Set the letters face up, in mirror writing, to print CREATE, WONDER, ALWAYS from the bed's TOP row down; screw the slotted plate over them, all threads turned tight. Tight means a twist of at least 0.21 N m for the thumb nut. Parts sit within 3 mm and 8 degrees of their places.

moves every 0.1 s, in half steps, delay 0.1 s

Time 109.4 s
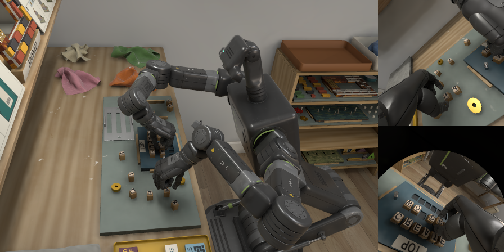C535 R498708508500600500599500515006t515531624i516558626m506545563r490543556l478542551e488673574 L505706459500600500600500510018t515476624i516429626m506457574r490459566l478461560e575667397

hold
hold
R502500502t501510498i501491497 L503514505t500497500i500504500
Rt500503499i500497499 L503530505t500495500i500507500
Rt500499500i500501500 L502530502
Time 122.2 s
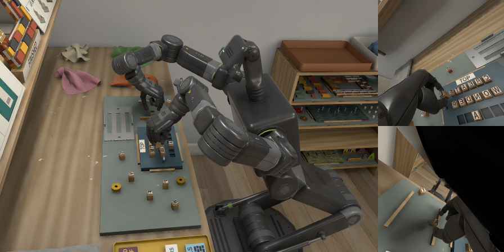C535 R485706565500600499600500509019t515523624i515571626m507544574r490541566l479539560e498668624 L495696503500600499595501532005t515468624i516440625m507455563r490459557l478459552e537637434

L538502598500518500500r499499499
L528512570502512500500
L518526546502508500500
L509538520
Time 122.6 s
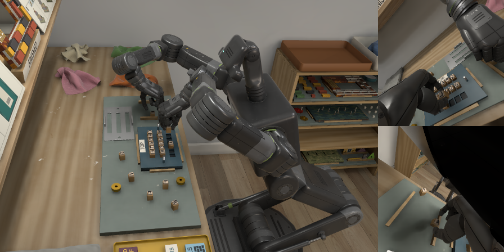C535 R485706566500600500600500509019t515523624i515571626m507544574r490541566l479539560e498668624 L503697524500600499598500519005t515468624i516440625m507455563r490457556l478459551e530633451

L504540503
L503534496
L503524496
hold
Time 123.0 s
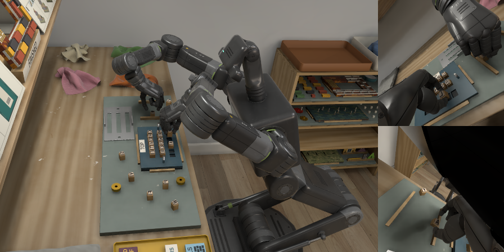C535 R484706565500600500600500509019t515523624i515571626m507544574r490541566l479539560e498668624 L503705527500600499598500518005t515468624i516440625m507455563r490457556l478459551e526636455

hold
L502498498
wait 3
R503498496
L503498496
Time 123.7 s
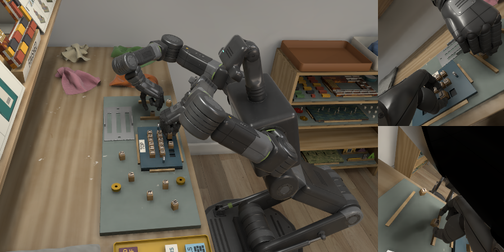C535 R485706565500600500600500509019t515523624i515571626m507544574r490541566l479539560e498668624 L504707527500600500598500518005t515468624i516440625m507455563r490457556l478459551e526637455

Le505494497
R503496496
hold
hold
